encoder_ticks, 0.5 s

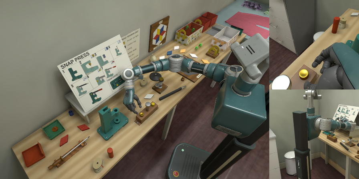R joints 76 16 -80 64 124 -82 -34, 497 86 909, -58 1 -81, 2 100 0, 22, tips 15 21 124, 15 72 125, 6 44 74, -10 40 66, -21 39 60. Torso joints 645. Base. Camera 264 647 1771, 28 -60 -75, -91 -43 1
2913,2229,1139,2775,3459,1116,1663,22,15,21,124,15,72,125,6,44,74,-10,40,66,-21,39,60,645,0,0,2048

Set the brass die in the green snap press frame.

2896,2239,1134,2818,3442,1146,1680,19,15,23,124,15,70,125,6,43,74,-11,41,66,-21,39,59,645,0,0,2048
